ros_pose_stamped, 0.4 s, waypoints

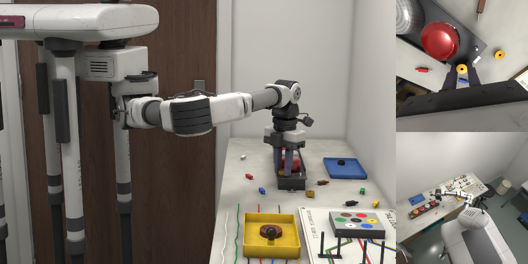R 659 73 914, -1 -1 -100, 88 -47 0, 23. Base. Camera 906 -1405 1389, -31 92 -24, 95 32 0
pose: {position: {x: 0.6593, y: 0.0731, z: 0.9143}, orientation: {x: 0.856, y: 0.517, z: -0.006, w: 0.001}}
gripper: {position: 0.0232}
base: {forward: 0.0000, left: 0.0000, turn_left: 0.000}

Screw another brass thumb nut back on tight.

pose: {position: {x: 0.6597, y: 0.0743, z: 0.9143}, orientation: {x: 0.999, y: 0.040, z: -0.001, w: 0.004}}
gripper: {position: 0.0002}
